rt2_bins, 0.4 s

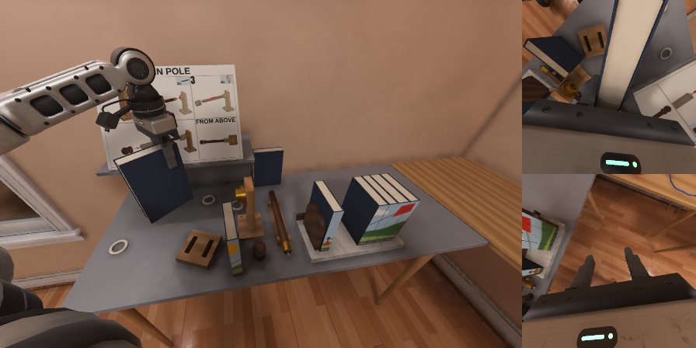R 342 -398 1104, 47 -17 -87, -34 -94 0, 54. L 382 421 1104, 0 0 -100, 27 96 0, 35. Base. Head 24 37. Camera 119 36 1360, 73 33 -60, 41 -91 0

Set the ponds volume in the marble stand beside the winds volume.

0 128 128 128 128 128 128 130 138 90 162 128 127 70 254 128 128 128 128 128
